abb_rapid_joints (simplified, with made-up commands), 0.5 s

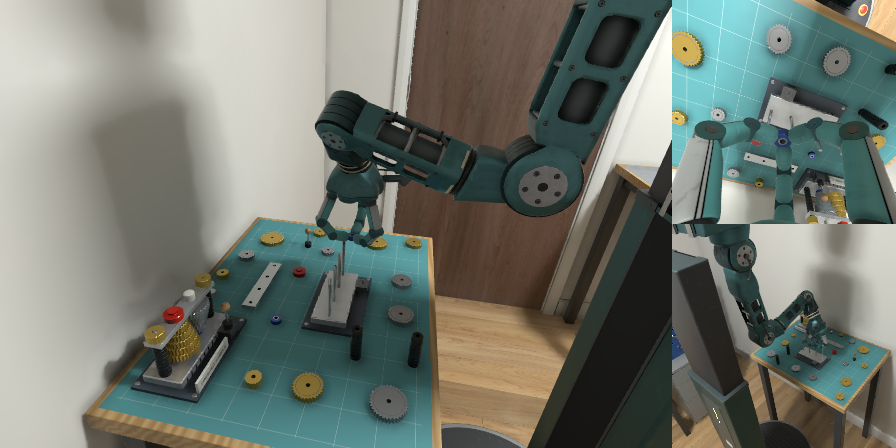R joints 5 1 107 -42 -107 -98, 367 -94 113, 0 0 -100, 17 99 0, 14, tips 0 -16 135, 13 7 135, -13 8 135. Torso joints 805. Base. Camera 287 497 461, 16 -87 -47, -98 -20 3
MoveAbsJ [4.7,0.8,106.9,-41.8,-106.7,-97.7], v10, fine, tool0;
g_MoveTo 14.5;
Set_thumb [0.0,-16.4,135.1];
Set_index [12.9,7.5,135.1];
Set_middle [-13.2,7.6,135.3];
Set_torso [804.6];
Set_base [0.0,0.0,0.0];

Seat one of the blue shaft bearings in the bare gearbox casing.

MoveAbsJ [1.7,-0.5,111.1,-39.6,-98.8,-111.7], v50, fine, tool0;
g_MoveTo 0.0;
Set_thumb [0.0,-10.0,131.4];
Set_index [2.4,1.8,127.9];
Set_middle [-2.5,1.8,128.0];
Set_base [0.1,0.0,0.0];
